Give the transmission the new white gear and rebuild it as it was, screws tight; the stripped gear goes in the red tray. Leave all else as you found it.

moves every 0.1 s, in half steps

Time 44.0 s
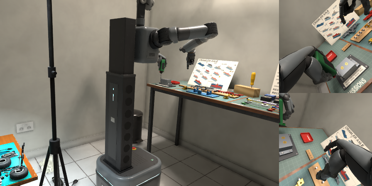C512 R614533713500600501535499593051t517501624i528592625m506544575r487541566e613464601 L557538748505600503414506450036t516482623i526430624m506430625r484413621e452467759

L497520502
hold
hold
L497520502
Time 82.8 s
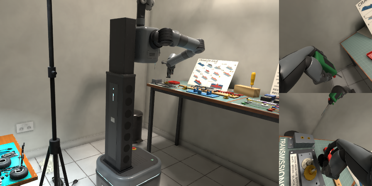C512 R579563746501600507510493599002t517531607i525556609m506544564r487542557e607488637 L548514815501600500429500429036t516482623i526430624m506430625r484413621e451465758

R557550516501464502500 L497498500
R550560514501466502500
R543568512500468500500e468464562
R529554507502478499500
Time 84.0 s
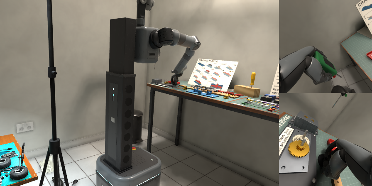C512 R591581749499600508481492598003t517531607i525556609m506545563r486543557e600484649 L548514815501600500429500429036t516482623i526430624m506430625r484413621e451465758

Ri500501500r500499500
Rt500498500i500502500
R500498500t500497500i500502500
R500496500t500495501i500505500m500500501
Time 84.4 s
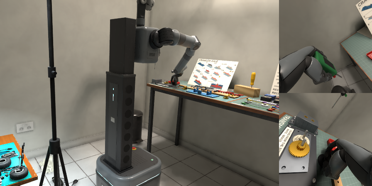C512 R591581749499600508481492598007t516528607i525559609m506545563r487542557e600484649 L548514815501600500429500429036t516482623i526430624m506430625r484413621e451465758

R500484500t501494501i501508500m500499505r500499505
R498472497t501498501m500498507r500498506
R486458488498510501500t500501500m500499507r500498506
R474446480498524501500t500502500m500500506r500500505
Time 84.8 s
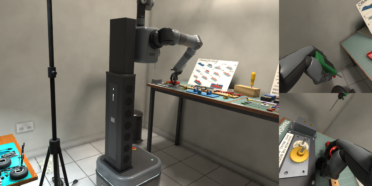C512 R590576749499600507483493598013t517525608i526566609m506543570r487540562e603483645 L548514815501600500429500429036t516482623i526430624m506430625r484413621e451465758

R467442475502532499500m500501504r500500504
R459446471502536499500m500501503
R452458469500536500500
R449468469500536500500
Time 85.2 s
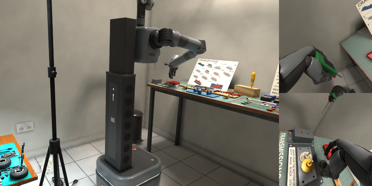C512 R580564742501600508512492599013t517526608i526566609m506544575r487540566e608490634 L548514815501600500429500429036t516482623i526430624m506430625r484413621e451465758

R453486471500534500500
R460506473500534500500 L497496500
R472530481500524500500 L499496498
R488550492500510500500e488532507 L502498499
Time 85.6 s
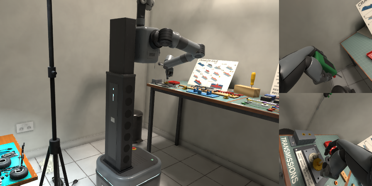C512 R573567737503600508532492594013t517526608i526566609m506544575r487540566e607497632 L548514815501600500429500429036t516482623i526430624m506430625r484413621e451465758

R500554497 L502498499
R502544499
R499526498
R499510498
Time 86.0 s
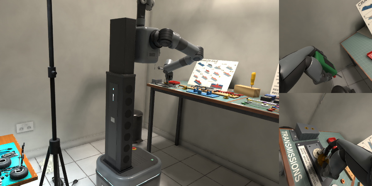C512 R573575737503600507532492594012t517526607i526566609m506544575r487540566e605502633 L548514815500600500429500429036t516482623i526430624m506430625r484413621e451465758

hold
hold
Rt501500501i500499500
Rt500504501i499495500
hold
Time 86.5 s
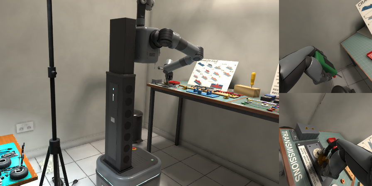C512 R573575737503600507532492594009t517528608i525563609m506544575r487540566e605502633 L548514815501600500429500429036t516482623i526430624m506430625r484413621e451465758

Rt500504500i499495500
Ri499495500
Ri499495500
Rt500497500i499495499
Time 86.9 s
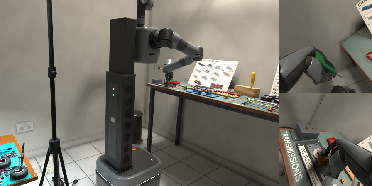C512 R573575737503600507532492594004t517531607i525559610m506544575r487540566e605502633 L548514815501600500429500429036t516482623i526430624m506430625r484413621e451465758

Rt500499500i500498499
Rt501502499i500497498m500500498r500500498
Rt501506498i500496497m500500497r500500497
R500500497m500500497r500500497
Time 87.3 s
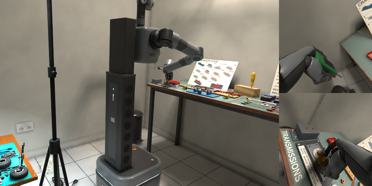C512 R573575737503600507532492594003t517531606i525557609m506544572r487540564e605502633 L548514815501600500429500429036t516482623i526430624m506430625r484413621e451465758

Rt501506499i500494498m500500497r500500497
R499496498m500500497r500500497
R499488498t501504499i500495498m500500497r500500497
R500478500t501501499i500497498m500500497r500500497
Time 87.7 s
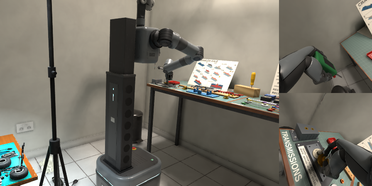C512 R573574737503600507532492594003t517532607i525557609m506544569r487540560e605502633 L548514815501600500429500429036t516482623i526430624m506430625r484413621e451465758

R500466500m500500497r500501498
R499456498t500502499r500502499
R500450497m500500499r500501500e510468500
R500450497t500503499i500496498e510466500
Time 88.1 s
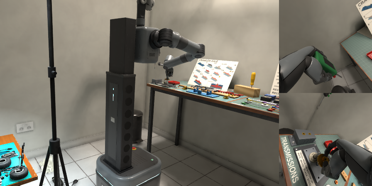C512 R573565737503600507532492594003t517531607i525557609m506544566r487542559e607497633 L548514815501600500429500429036t516482623i526430624m506430625r484413621e451465758

R524460511t501504499e507470502
R557478529i500496498m500500499r500501499e504476505
R578498540t501505499i500495498m500501498r500501498e499486511
R585514542t501506498e496496514
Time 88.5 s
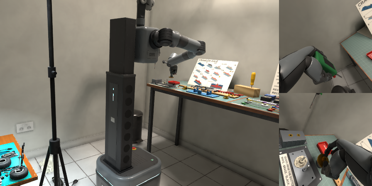C512 R586562743503600507532492594003t517531607i525556609m506545565r487542558e608492633 L548514815501600500429500429036t516482623i526430624m506430625r484413621e451465758

R587524541i499495497e491506517
R584528541t501507498i499493497m500500499e488508523
R581534540502502499500e482508532
R578538540
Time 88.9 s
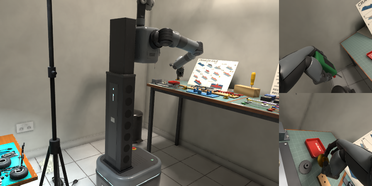C512 R604568752503600507532492594002t516531608i525556609m506545564r486542557e605493639 L548514815501600500429500429036t516482623i526430624m506430625r484413621e451465758

R574546538
R569558535
R547554521
R521542507
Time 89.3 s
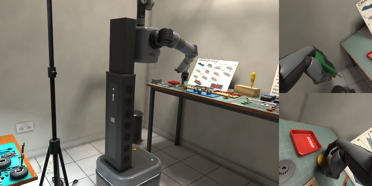C512 R616579758503600507533492594002t516532608i525556609m506545564r486542557e598499648 L548514815500600500429500429036t516482623i526430624m506430625r484413621e451465758

R503524498
hold
R499504498t503507497i500493496r500501499
Rt501504499i500496499
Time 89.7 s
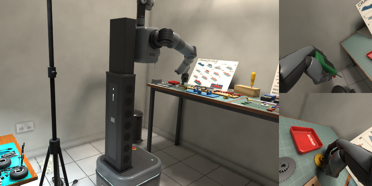C512 R616581758503600508533492594000t518538605i524550606m506545564r486543557e596501648 L548514815501600500429500429036t516482623i526430624m506430625r484413621e451465758

hold
Rt500498502i501507502m500499505r500498505
R499496498t500493502i501513502m500499511r501497511
R499494498t500488503i502515502
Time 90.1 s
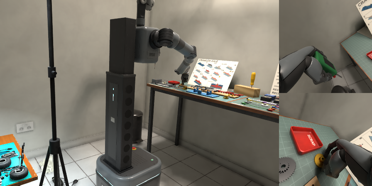C512 R616581758503600508533492594000t518536607i525556608m506544569r487541562e596501648 L548514815501600500429500429036t516482623i526430624m506430625r484413621e451465758

R499488498t500488503
R502482499t500491501m500500502r500500501
R502476499t500498499
R499472498t500501499
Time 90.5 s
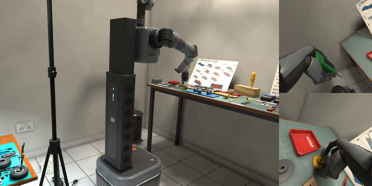C512 R616578758503600508533492594014t517524609i526566609m506544575r487540567e598499647 L548514815501600500429500429036t516482623i526430624m506430625r484413621e451465758

R477462493t500502499
R447452481e529470472
R425452473
R414460469
